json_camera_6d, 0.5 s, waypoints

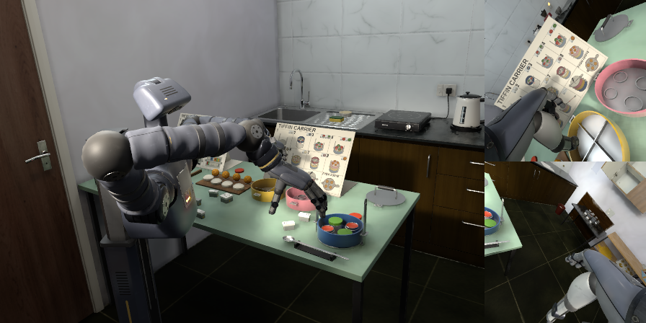R 132 117 965, 7 94 33, 99 -3 -11, 96, tips 15 -12 123, 21 106 124, 4 106 125, -13 107 122, -28 104 102. L 153 8 1768, 1 87 49, -85 26 -46, 42, tips 15 -7 124, 15 -86 125, 6 -43 74, -10 -40 66, -21 -39 59. Base. Camera 764, -7 -94 -33
{"right": {"position": [0.132, 0.117, 0.965], "rotation": [0.092, -0.339, 0.936, 0.994, -0.032, -0.109], "gripper": 0.096, "thumb": [0.015, -0.012, 0.123], "index": [0.021, 0.106, 0.124], "middle": [0.004, 0.106, 0.125], "ring": [-0.013, 0.107, 0.122], "little": [-0.028, 0.104, 0.102]}, "left": {"position": [0.153, 0.008, 1.768], "rotation": [0.524, 0.412, -0.745, -0.852, 0.260, -0.455], "gripper": 0.042, "thumb": [0.015, -0.007, 0.124], "index": [0.015, -0.086, 0.125], "middle": [0.006, -0.043, 0.074], "ring": [-0.010, -0.040, 0.066], "little": [-0.021, -0.039, 0.059]}, "base": [0.000, 0.000, 0.000]}

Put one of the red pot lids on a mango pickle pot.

{"right": {"position": [0.133, 0.117, 0.965], "rotation": [0.092, -0.338, 0.937, 0.993, -0.032, -0.110], "gripper": 0.096, "thumb": [0.015, -0.012, 0.123], "index": [0.021, 0.106, 0.124], "middle": [0.004, 0.106, 0.125], "ring": [-0.013, 0.107, 0.122], "little": [-0.028, 0.104, 0.102]}, "left": {"position": [0.068, 0.000, 1.943], "rotation": [0.684, 0.278, -0.674, -0.729, 0.301, -0.615], "gripper": 0.042, "thumb": [0.015, -0.008, 0.124], "index": [0.015, -0.086, 0.125], "middle": [0.006, -0.043, 0.074], "ring": [-0.010, -0.040, 0.066], "little": [-0.021, -0.039, 0.059]}, "base": [0.000, 0.000, 0.000]}
